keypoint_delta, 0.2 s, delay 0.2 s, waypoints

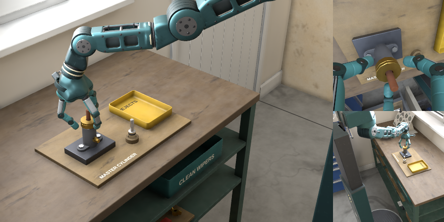R -198 862 1301, 28 96 5, 94 -28 18, 60, tips 0 -38 153, 33 19 152, -33 19 152. Base. Camera 979, 1 54 84, 100 -2 0

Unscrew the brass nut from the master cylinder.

R500500500519495504482506496t500511500i492495501m508495501 B500500500
